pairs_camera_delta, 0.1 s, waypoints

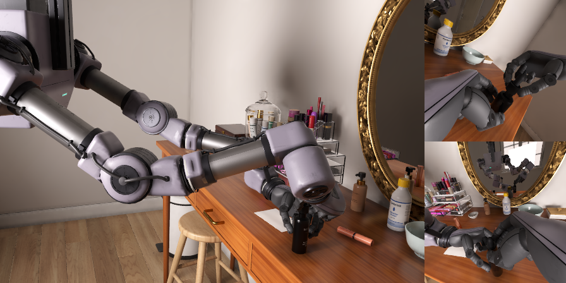R 206 144 857, -26 56 79, 93 -7 36, 17, tips 16 31 124, 22 63 125, 5 61 125, -12 43 56, -28 40 51. L 203 200 884, -14 61 -78, -99 -7 13, 28, tips 14 -25 124, 22 -68 125, 5 -67 125, -12 -42 56, -27 -39 52. Base. Camera 447, 4 -97 -24

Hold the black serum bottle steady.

R: position x=-2 y=+1 z=-1 grip=-14 thumb thumb_x=+2 thumb_y=+14 thumb_z=-5 index index_x=-1 index_y=-9 index_z=-3 middle middle_x=+0 middle_y=-5 middle_z=-2 ring ring_x=+0 ring_y=-1 ring_z=+0 little little_x=+0 little_y=+0 little_z=+0 | L: position x=+0 y=+0 z=+0 rotation rx=-0.3 ry=+0.3 rz=+0.0 grip=-14 thumb thumb_x=+3 thumb_y=-24 thumb_z=-7 index index_x=-1 index_y=+11 index_z=-3 middle middle_x=+0 middle_y=+12 middle_z=-4 ring ring_x=+0 ring_y=+0 ring_z=+0 little little_x=+0 little_y=+0 little_z=+0 | base forward=+0 left=+0 turn_left=+0.0
